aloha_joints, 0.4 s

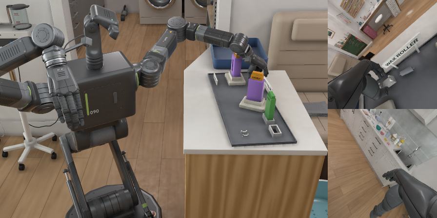R joints 148 45 -89 103 -79 98 -121, 429 -175 307, 0 0 -100, 100 0 0, 96, tips 15 -12 123, 21 106 124, 4 106 125, -13 107 122, -28 104 102. L joints 77 136 -78 99 75 -59 40, 113 759 42, -13 5 -99, -37 -93 1, 31, tips 15 -24 124, 24 -70 125, 6 -71 126, -10 -40 66, -21 -39 59. Torso joints 187. Base. Camera 1357 -330 862, -77 37 -52, 44 90 -3
[1.345, 2.365, -1.358, 1.731, 1.317, -1.022, 0.691, 0.32, 0.015, -0.024, 0.124, 0.024, -0.070, 0.125, 0.006, -0.071, 0.126, -0.010, -0.040, 0.066, -0.021, -0.039, 0.059, 2.583, 0.778, -1.545, 1.800, -1.384, 1.704, -2.104, 1.00, 0.015, -0.012, 0.123, 0.021, 0.106, 0.124, 0.004, 0.106, 0.125, -0.013, 0.107, 0.122, -0.028, 0.104, 0.102, 0.187, 0.000, 0.000, 0.000]

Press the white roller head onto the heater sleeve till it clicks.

[1.358, 2.359, -1.413, 1.743, 1.281, -0.984, 0.723, 0.32, 0.015, -0.024, 0.124, 0.024, -0.069, 0.125, 0.006, -0.071, 0.125, -0.010, -0.040, 0.067, -0.021, -0.039, 0.059, 2.583, 0.778, -1.545, 1.801, -1.384, 1.704, -2.104, 1.00, 0.015, -0.012, 0.123, 0.021, 0.106, 0.124, 0.004, 0.106, 0.125, -0.013, 0.107, 0.122, -0.028, 0.104, 0.102, 0.187, 0.000, 0.000, 0.000]
